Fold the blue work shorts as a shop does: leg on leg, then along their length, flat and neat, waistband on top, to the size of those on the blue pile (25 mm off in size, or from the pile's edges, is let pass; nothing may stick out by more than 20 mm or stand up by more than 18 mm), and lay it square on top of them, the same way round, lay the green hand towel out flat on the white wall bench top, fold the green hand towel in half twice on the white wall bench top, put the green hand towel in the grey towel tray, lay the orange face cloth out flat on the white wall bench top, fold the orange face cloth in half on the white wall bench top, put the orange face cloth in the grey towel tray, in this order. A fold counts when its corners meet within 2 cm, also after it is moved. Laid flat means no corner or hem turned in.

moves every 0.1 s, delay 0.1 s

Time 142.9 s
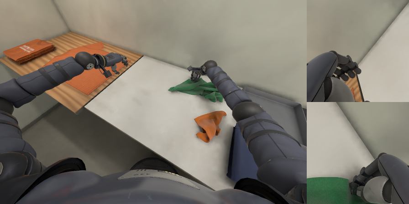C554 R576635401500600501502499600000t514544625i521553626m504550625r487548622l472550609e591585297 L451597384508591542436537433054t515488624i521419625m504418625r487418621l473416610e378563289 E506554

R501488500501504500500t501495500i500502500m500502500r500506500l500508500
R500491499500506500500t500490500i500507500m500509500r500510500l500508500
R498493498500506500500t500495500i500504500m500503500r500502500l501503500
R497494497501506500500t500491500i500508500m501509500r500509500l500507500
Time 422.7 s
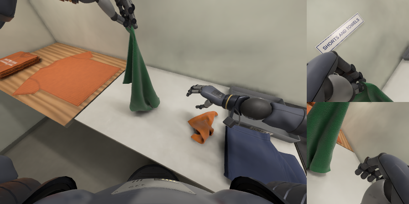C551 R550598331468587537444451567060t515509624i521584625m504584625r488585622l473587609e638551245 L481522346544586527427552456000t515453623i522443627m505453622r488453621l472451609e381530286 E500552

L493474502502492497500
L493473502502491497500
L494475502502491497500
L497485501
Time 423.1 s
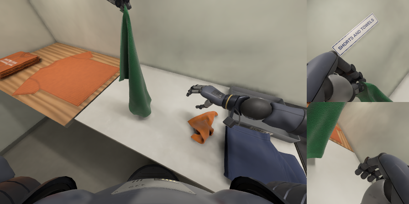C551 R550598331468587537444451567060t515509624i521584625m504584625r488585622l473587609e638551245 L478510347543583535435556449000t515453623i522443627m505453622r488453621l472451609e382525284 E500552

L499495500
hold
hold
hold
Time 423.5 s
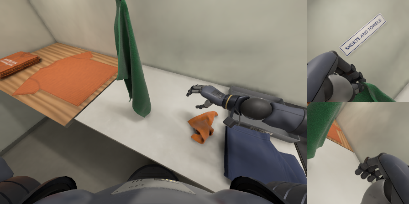C551 R550598331468587537444451567060t515509624i521584625m504584625r488585622l473587609e638551245 L477508348543582537437557447000t515453623i522443627m505453622r488453621l472451609e382525284 E500552

hold
hold
hold
hold
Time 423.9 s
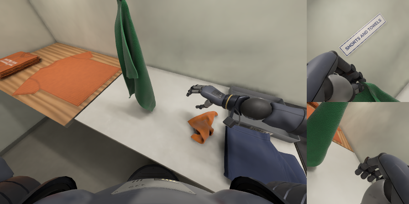C551 R550598331468587537444451567060t515509624i521584625m504584625r488585622l473587609e638551245 L477508348543582537437557447000t515453623i522443627m505453622r488453621l472451609e382525284 E500552

hold
hold
hold
hold
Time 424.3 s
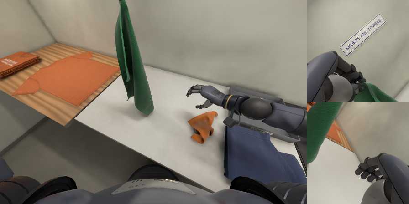C551 R550598331468587537444451567060t515509624i521584625m504584625r488585622l473587609e638551245 L477508348543582537437557447000t515453623i522443627m505453622r488453621l472451609e382525284 E500552

hold
hold
hold
hold
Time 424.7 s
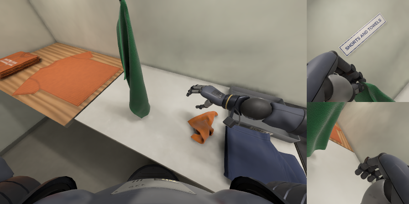C551 R550598331468587537444451567060t515509624i521584625m504584625r488585622l473587609e638551245 L477508348543582537437557447000t515453623i522443627m505453622r488453621l472451609e382525284 E500552

hold
hold
hold
hold
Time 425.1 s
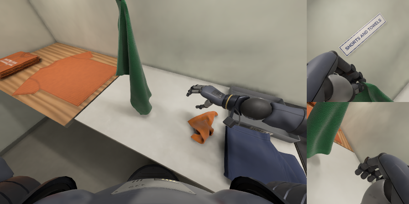C551 R550598331468587537444451567060t515509624i521584625m504584625r488585622l473587609e638551245 L477508348543582537437557447000t515453623i522443627m505453622r488453621l472451609e382525284 E500552

hold
hold
hold
hold
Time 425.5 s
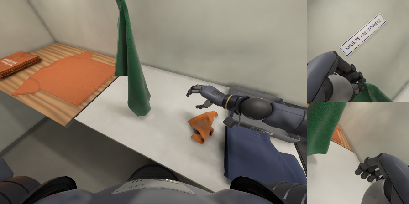C551 R550598331468587537444451567060t515509624i521584625m504584625r488585622l473587609e638551245 L477508348543582537437557447000t515453623i522443627m505453622r488453621l472451609e382525284 E500552

hold
hold
hold
hold
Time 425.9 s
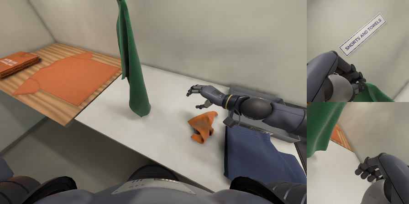C551 R550598331468587537444451567060t515509624i521584625m504584625r488585622l473587609e638551245 L477508348543582537437557447000t515453623i522443627m505453622r488453621l472451609e382525284 E500552

hold
hold
hold
hold
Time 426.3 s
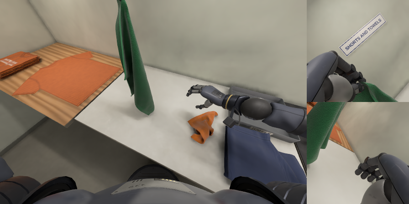C551 R550598331468587537444451567060t515509624i521584625m504584625r488585622l473587609e638551245 L477508348543582537437557447000t515453623i522443627m505453622r488453621l472451609e382525284 E500552

hold
hold
hold
hold
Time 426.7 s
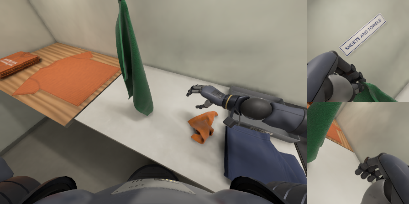C551 R550598331468587537444451567060t515509624i521584625m504584625r488585622l473587609e638551245 L477508348543582537437557447000t515453623i522443627m505453622r488453621l472451609e382525284 E500552

hold
hold
hold
hold
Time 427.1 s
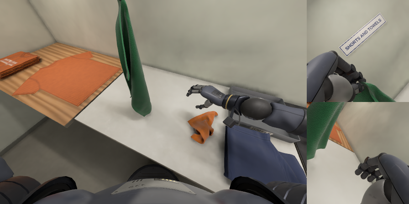C551 R550598331468587537444451567060t515509624i521584625m504584625r488585622l473587609e638551245 L477508348543582537437557447000t515453623i522443627m505453622r488453621l472451609e382525284 E500552

hold
hold
hold
hold
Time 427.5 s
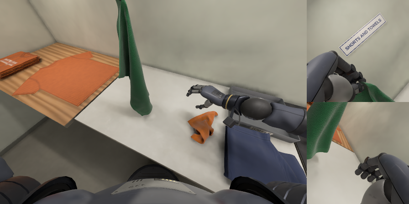C551 R550598331468587537444451567060t515509624i521584625m504584625r488585622l473587609e638551245 L477508348543582537437557447000t515453623i522443627m505453622r488453621l472451609e382525284 E500552

hold
hold
hold
hold
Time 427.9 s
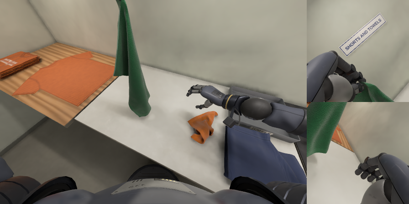C551 R550598331468587537444451567060t515509624i521584625m504584625r488585622l473587609e638551245 L477508348543582537437557447000t515453623i522443627m505453622r488453621l472451609e382525284 E500552

hold
hold
hold
hold
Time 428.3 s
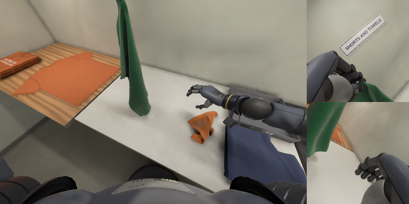C551 R550598331468587537444451567060t515509624i521584625m504584625r488585622l473587609e638551245 L477508348543582537437557447000t515453623i522443627m505453622r488453621l472451609e382525284 E500552

hold
hold
hold
hold
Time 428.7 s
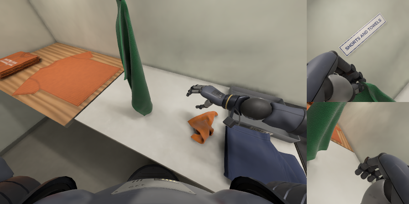C551 R550598331468587537444451567060t515509624i521584625m504584625r488585622l473587609e638551245 L477508348543582537437557447000t515453623i522443627m505453622r488453621l472451609e382525284 E500552

hold
hold
hold
hold
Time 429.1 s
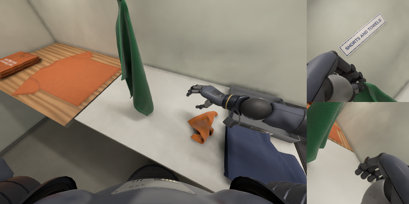C551 R550598331468587537444451567060t515509624i521584625m504584625r488585622l473587609e638551245 L477508348543582537437557447000t515453623i522443627m505453622r488453621l472451609e382525284 E500552

hold
hold
hold
hold
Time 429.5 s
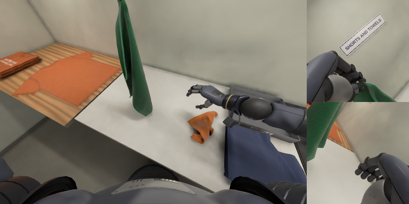C551 R550598331468587537444451567060t515509624i521584625m504584625r488585622l473587609e638551245 L477508348543582537437557447000t515453623i522443627m505453622r488453621l472451609e382525284 E500552

hold
hold
hold
hold
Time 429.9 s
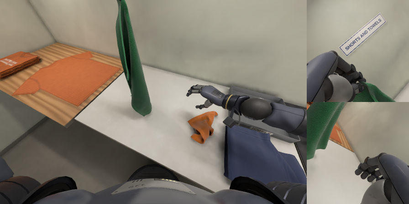C551 R550598331468587537444451567060t515509624i521584625m504584625r488585622l473587609e638551245 L477508348543582537437557447000t515453623i522443627m505453622r488453621l472451609e382525284 E500552

hold
hold
hold
hold
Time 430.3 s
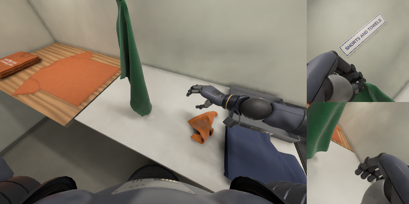C551 R550598331468587537444451567060t515509624i521584625m504584625r488585622l473587609e638551245 L477508348543582537437557447000t515453623i522443627m505453622r488453621l472451609e382525284 E500552

hold
hold
hold
hold
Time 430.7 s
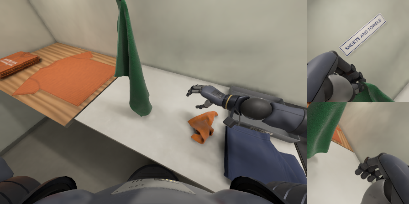C551 R550598331468587537444451567060t515509624i521584625m504584625r488585622l473587609e638551245 L477508348543582537437557447000t515453623i522443627m505453622r488453621l472451609e382525284 E500552

hold
hold
hold
hold
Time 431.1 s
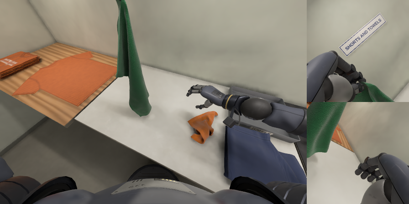C551 R550598331468587537444451567060t515509624i521584625m504584625r488585622l473587609e638551245 L477508348543582537437557447000t515453623i522443627m505453622r488453621l472451609e382525284 E500552

hold
hold
hold
hold
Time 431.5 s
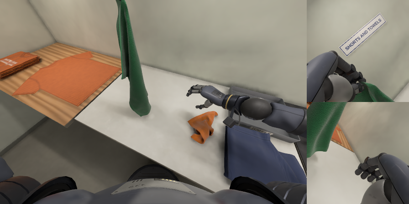C551 R550598331468587537444451567060t515509624i521584625m504584625r488585622l473587609e638551245 L477508348543582537437557447000t515453623i522443627m505453622r488453621l472451609e382525284 E500552

hold
hold
hold
hold
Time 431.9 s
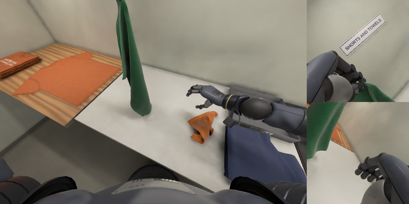C551 R550598331468587537444451567060t515509624i521584625m504584625r488585622l473587609e638551245 L477508348543582537437557447000t515453623i522443627m505453622r488453621l472451609e382525284 E500552

hold
hold
hold
hold
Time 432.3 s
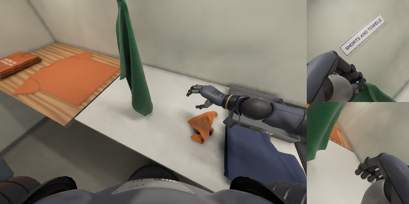C551 R550598331468587537444451567060t515509624i521584625m504584625r488585622l473587609e638551245 L477508348543582537437557447000t515453623i522443627m505453622r488453621l472451609e382525284 E500552

hold
hold
hold
hold
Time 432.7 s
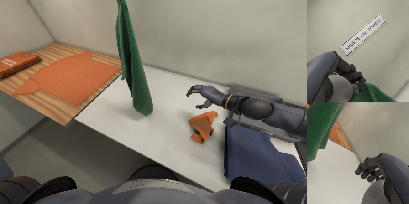C551 R550598331468587537444451567060t515509624i521584625m504584625r488585622l473587609e638551245 L477508348543582537437557447000t515453623i522443627m505453622r488453621l472451609e382525284 E500552

hold
hold
hold
hold
